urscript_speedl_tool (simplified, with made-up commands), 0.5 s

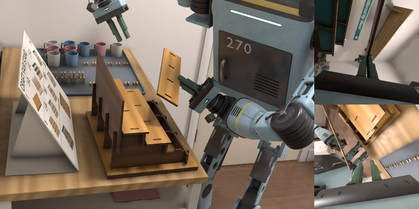R -63 467 1379, 52 84 -17, -82 55 19, 21. L 140 544 1233, -89 -45 4, 45 -89 -8, 5. Base. Camera 724, 5 46 89, 99 -12 0

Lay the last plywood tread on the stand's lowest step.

right: speedl(in_tool([-0.150, 0.193, -0.005, -0.39, -0.05, -0.16]), a=5)
right: rq_move(206)
left: speedl(in_tool([0.060, -0.063, -0.113, 0.52, 0.42, 0.16]), a=5)
left: rq_move(255)
set_base([0.000, 0.000, 0.000])
